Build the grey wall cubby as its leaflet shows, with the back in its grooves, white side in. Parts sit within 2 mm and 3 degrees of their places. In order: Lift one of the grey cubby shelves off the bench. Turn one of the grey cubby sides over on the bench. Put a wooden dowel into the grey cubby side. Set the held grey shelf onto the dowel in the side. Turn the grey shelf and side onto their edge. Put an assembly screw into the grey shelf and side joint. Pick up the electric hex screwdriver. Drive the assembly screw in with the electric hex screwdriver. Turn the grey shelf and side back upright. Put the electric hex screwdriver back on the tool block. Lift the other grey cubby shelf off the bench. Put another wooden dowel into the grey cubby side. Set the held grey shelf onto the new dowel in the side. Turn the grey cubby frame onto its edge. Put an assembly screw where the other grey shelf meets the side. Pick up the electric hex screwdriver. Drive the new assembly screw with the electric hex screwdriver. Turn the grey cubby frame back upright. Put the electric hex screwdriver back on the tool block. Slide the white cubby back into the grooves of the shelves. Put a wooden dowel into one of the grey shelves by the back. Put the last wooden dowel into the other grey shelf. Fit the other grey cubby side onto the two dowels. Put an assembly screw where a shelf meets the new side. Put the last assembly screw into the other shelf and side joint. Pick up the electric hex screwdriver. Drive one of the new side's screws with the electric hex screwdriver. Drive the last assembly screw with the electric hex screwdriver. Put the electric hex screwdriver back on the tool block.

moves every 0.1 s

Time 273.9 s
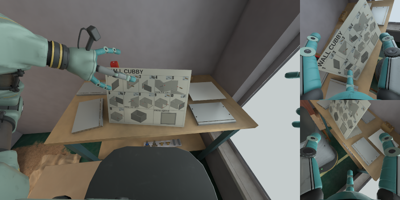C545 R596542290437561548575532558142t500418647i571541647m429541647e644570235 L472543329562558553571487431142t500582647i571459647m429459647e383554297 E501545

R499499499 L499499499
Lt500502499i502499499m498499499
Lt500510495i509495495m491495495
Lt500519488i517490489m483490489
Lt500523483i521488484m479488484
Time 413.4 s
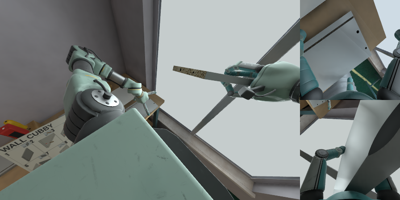C553 R566549312474549583534424555007t500481646i507506642m498507643e623517207 L494655361526594523571465561142t500603632i589448633m411448633e423557350 E551553

L499473498
L499483498
hold
hold
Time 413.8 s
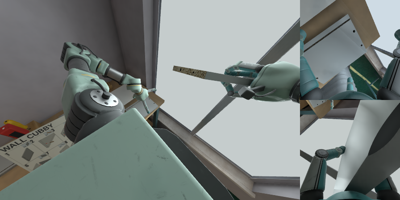C553 R566549312474549583534424555007t500481646i507506642m498507643e623517207 L494649361526594523571465561142t500603632i589448633m411448633e420553349 E551553

hold
L500498499
hold
Lt500499500
Lt500496503i497502503m503502503
Lt500489509i491506508m509506508
Lt500483512i485509511m515509511
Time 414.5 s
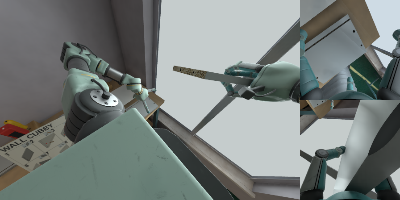C553 R566549312474549583534424555007t500481646i507506642m498507643e623517207 L494649361526594523571465561142t500599635i586450636m413450635e420553349 E551553

Lt500483511i485509511m516509511
hold
Ri462476453m534474452 L500498498
hold
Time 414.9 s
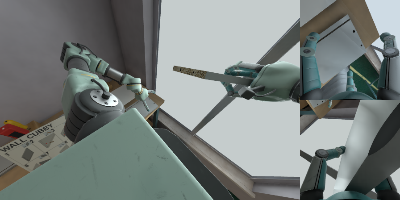C553 R566549312474549583534424555007t500481646i507506642m498507643e623517207 L494649361526594523571465561142t500583646i573458646m428458646e420553349 E551553

Ri463476453m533474452
L499497499t500494500i494503500m506504500
Ri462476453 L498494501500498500500t500488500i489506500m511507500
L495490503499495500500t500488500m510506500
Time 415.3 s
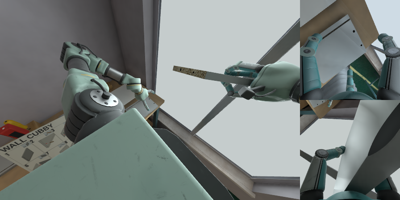C553 R566549312474549583534424555007t500481646i507506642m498507642e623517207 L493648361526594523571465561136t500576647i566462647m435462647e420553349 E551553

Rm534474451 L490482507498491500500t500490500i491505500m510506500
Rm534474452 L486475511497487500500t500494500i491506500m510506500
L482469514497483500500t500495500i490506500m510506500
Ri461476453m535474452 L479467516496481500500t500495500i491506500m510506500
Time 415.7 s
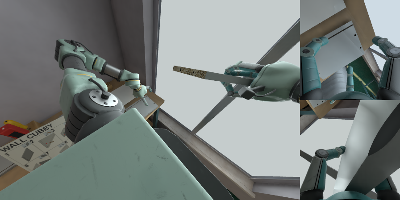C553 R566549312474549583534424555007t500481646i507506642m498507643e623517207 L491644364524594523566467568113t500566647i556468647m445469647e417549347 E551553

L477466516496479500500t500494500i490505500m510506500
L476466517496477500500t500493500i490506500m510506500
L474466517496476500500t500492500i490506500m510506499
L474468518497475499500t500491500i490506497m510506495
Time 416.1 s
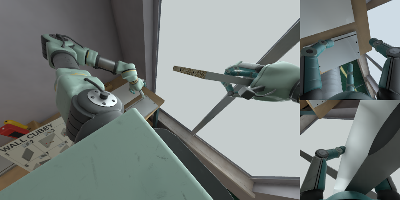C553 R566549312474549583534424555007t500481646i507506642m498507643e623517207 L483633370518595524546470583088t500558647i543475647m458476646e412543343 E551553

L473470517497475498500t500491500i490506493m511506491
L472472517497474498500t500491500i490506489m512506487
L471474517497473498500t500491498i489506488m510506490e486491486
L470476517497473497500t500488493i490505492m509505494
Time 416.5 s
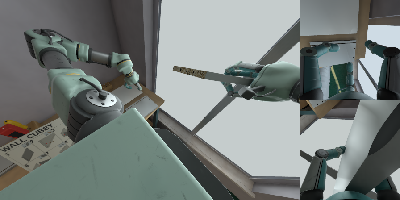C553 R566549312474549583534424555007t500481646i507506642m498507643e623517207 L474624376513596525522473594059t500547646i530483637m473484634e407538338 E551553

L471478517498473497500t500488489i490505496m509505498
L470481518498473496500t500487488i491505499m511506500
L470483518498472496500t500489492i489507500m510506500
L469486518498472496500t500492496i495503500m504503500
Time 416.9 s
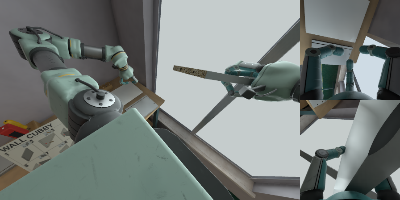C553 R566549312474549583534424555007t500481646i507506642m498507643e623517207 L466619382509596526494475597032t500531634i519489633m483490633e403535334 E551553

L469488518498472496500t500494499i495503500m503502500
L469490518497472496500t500495500
L469492518497472495500t500495500
L468494519497472495500t500493500
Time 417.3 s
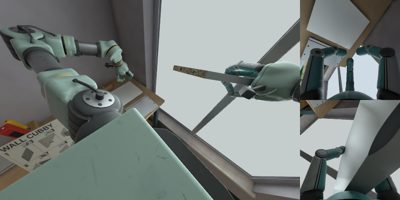C553 R566549312474549583534424555007t500481646i507506642m498507643e623517207 L456616387506597525465479591022t500524633i514492633m486492633e401534331 E551553

L468496519497472495500t500494500
L468499519496472496500t500494500e499505500
L468501518496473496500t500499499i498501499m502501499e500508502
L468504518496473496500t500496497i493504495m507504495
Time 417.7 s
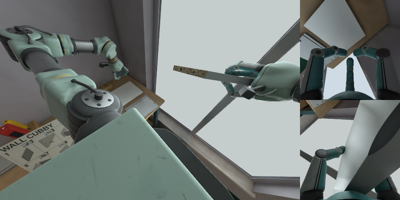C553 R566549312474549583534424555007t500481646i507506642m498507643e624517207 L447616394504597522439485578016t500517633i514492633m486492633e400535330 E551553

L469506518496474496500t500498500i499500500m500500499
L468508518495474496500m499499501
L468511518495475496500i503498502
L468512517495475497500
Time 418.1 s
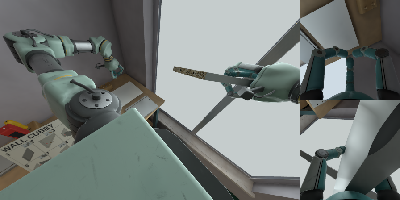C553 R566550312474549583534424556007t500481646i507506642m498507643e624518207 L437619399503598518420491559013t500515633i512492632m487493632e401537331 E551553

L468515516495476497500
L469517515495477498500
L469521514494478498500
L469523513494479498500
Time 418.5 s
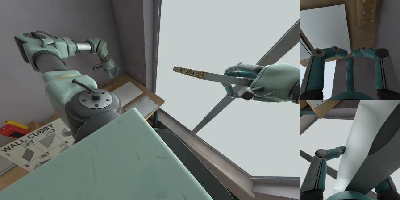C553 R566550312474549583534424555007t500481646i507506642m498507643e624518207 L429624404502599514409496540014t500515633i513492632m487492633e404540335 E551553

L469526512494479499500
L470527510495480499500
L471529509495482500500
L471531507495483500500
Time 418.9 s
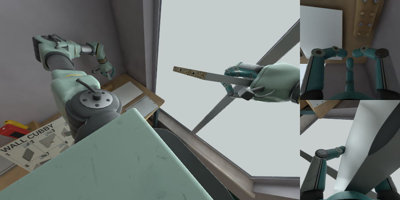C553 R566550312475549583534424555007t500481646i507506642m498507643e624518206 L419633408501600506402500517014t500515633i513492632m487492633e409544340 E551553

L473532505495485500500
L475531503495486501500
L480525502497489501500
L486518501498492501500
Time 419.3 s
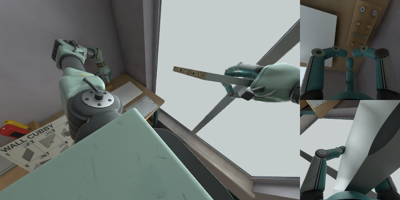C553 R566550312475549583534424555007t500481646i507506642m498507643e624518206 L411643409500600501400500502014t500515633i513492632m487492633e417550347 E551553

L492509500
hold
hold
hold
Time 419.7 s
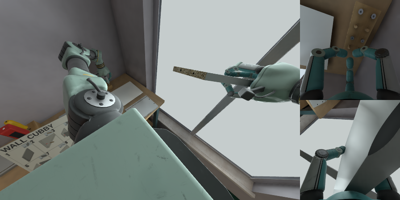C553 R566550312474549583534424555007t500481646i507506642m498507643e624518206 L409646410500600500400500498014t500515633i513492632m487492633e420553348 E551553

hold
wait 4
L501503498
L501509497500501500500
L502515497500502500500
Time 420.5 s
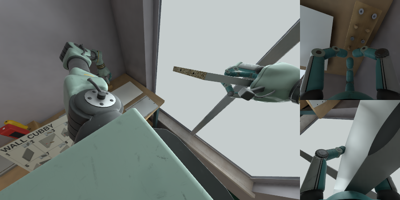C553 R566550312474549583534424555007t500481646i507506642m498507643e624518206 L409648410500600500400500499014t500515633i513492632m487492633e421554349 E551553

L502519497
L502519497
L501517498
L501513498
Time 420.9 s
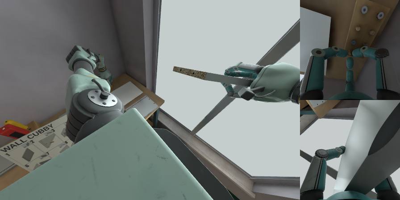C553 R566550312474549583534424556007t500481646i507506642m498507643e624518206 L410653410500600500400500500014t500515633i513492632m487492633e424558350 E551553

L500509498
hold
hold
hold
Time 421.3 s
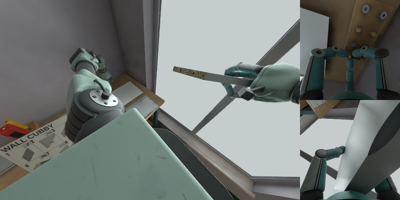C553 R566550312474549583534424555007t500481646i507506642m498507643e624518206 L409656410500600500400500500014t500515632i513492632m487492633e425561351 E551553

Lt500501500
hold
hold
L500500498
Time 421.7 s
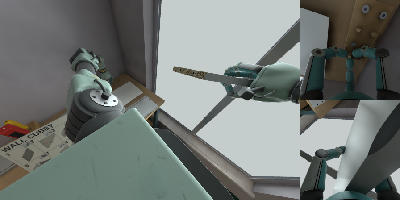C553 R566550312474549583534424555007t500481646i507506642m498507643e624518207 L409656410499600500400499500014t500515632i513492632m487492633e426561351 E551553

hold
L501501497t500501501
hold
hold
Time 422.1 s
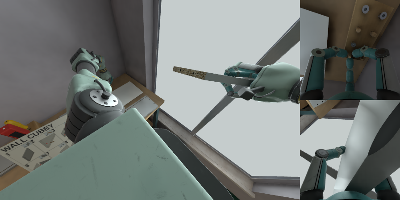C553 R566550312474549583534424555007t500481646i507506642m498507643e623518207 L409656410499600500400499500014t500515632i513492632m487492633e426561351 E551553

hold
hold
Lt500501502
hold
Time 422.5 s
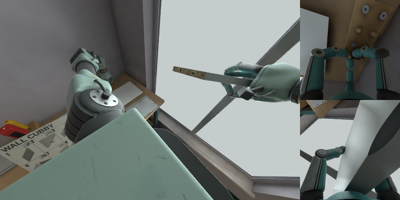C553 R566550312474549583534424555007t500481646i507506642m498507643e623518207 L409656410499600500400499500014t500515632i513492632m487492633e426561351 E551553

hold
hold
Lt500502501
hold
